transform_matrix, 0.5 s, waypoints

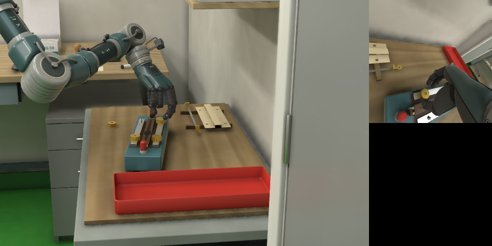R 528 -156 96, 0 0 -100, 67 -74 0, 34, tips 15 22 124, 24 71 125, 6 71 125, -10 40 66, -21 39 60. Base. Camera 415 -1785 623, 10 94 -32, 99 -11 0
matrix: 0.744 0.668 -0.003 0.528 0.668 -0.744 -0.002 -0.156 -0.004 -0.001 -1.000 0.096; gripper: 0.034; thumb: 0.015 0.022 0.124; index: 0.024 0.071 0.125; middle: 0.006 0.071 0.125; ring: -0.010 0.040 0.066; little: -0.021 0.039 0.060
base: 0.000 0.000 0.000

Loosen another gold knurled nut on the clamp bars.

matrix: 0.744 0.668 -0.003 0.528 0.668 -0.744 -0.002 -0.155 -0.004 -0.001 -1.000 0.081; ring: -0.010 0.040 0.065; little: -0.021 0.039 0.059
